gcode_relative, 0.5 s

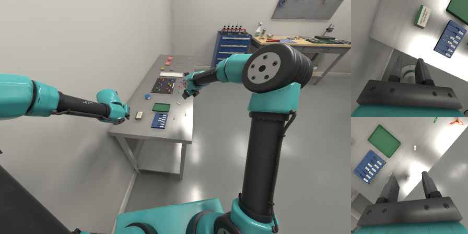R 725 -188 191, 50 25 -83, 56 -82 9, 55. L 576 220 175, 42 0 -91, 1 -100 0, 30. Camera 51 -11 654, 70 -10 -70, -13 -99 0

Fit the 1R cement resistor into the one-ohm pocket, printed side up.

T1 G91 G1 X92.7 Y31.2 Z-59.1 A-0.1 B3.9 C-2.0 S43.1
T2 G91 G1 X-17.1 Y31.8 Z14.2 A0.3 B0.1 C4.5 S30.1
